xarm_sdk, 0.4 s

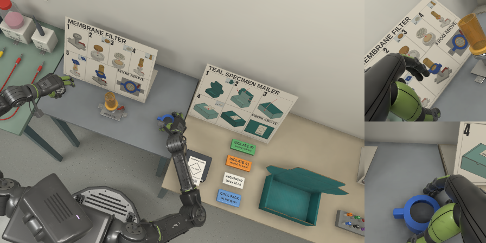R 582 -192 23, 18 48 -86, 93 -37 -1, 84, tips 15 -3 125, 23 96 125, 6 96 125, -10 40 66, -22 39 60. L 516 264 159, 32 -19 -93, -80 47 -37, 59, tips 15 -10 125, 24 -84 126, 7 -84 125, -10 -40 66, -21 -39 59. Base. Camera 89 -236 1453, 34 -1 -94, 31 -94 13
right.set_servo_cartesian([582.0, -191.8, 23.4, -179.4, -30.9, 68.1])
right.set_gripper_position(745)
right.move_thumb(15.2, -3.1, 124.8)
right.move_index(23.2, 96.0, 125.5)
right.move_middle(6.5, 96.1, 125.3)
right.move_ring(-9.8, 40.3, 66.1)
right.move_little(-21.6, 38.9, 59.9)
left.set_servo_cartesian([516.1, 264.1, 158.6, -158.3, -0.4, -120.5])
left.set_gripper_position(522)
left.move_thumb(14.8, -9.7, 124.6)
left.move_index(23.9, -83.5, 125.5)
left.move_middle(6.7, -83.8, 125.3)
left.move_ring(-9.8, -40.1, 65.9)
left.move_little(-21.5, -38.9, 59.1)
base.move(0.0, 0.0, 0.0)

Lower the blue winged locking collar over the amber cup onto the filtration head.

right.set_servo_cartesian([582.0, -191.9, 23.7, -179.4, -31.0, 68.1])
right.set_gripper_position(661)
right.move_thumb(15.2, 1.1, 124.9)
right.move_index(23.7, 89.5, 125.5)
right.move_middle(6.4, 88.8, 125.3)
right.move_ring(-9.9, 40.0, 66.6)
right.move_little(-21.3, 39.7, 59.5)
left.set_gripper_position(523)
left.move_thumb(14.8, -9.8, 124.6)
left.move_index(23.9, -84.0, 125.5)
left.move_middle(6.6, -83.8, 125.2)
left.move_ring(-9.8, -40.1, 66.1)
left.move_little(-20.8, -38.7, 58.4)
base.move(0.1, 0.1, 0.0)
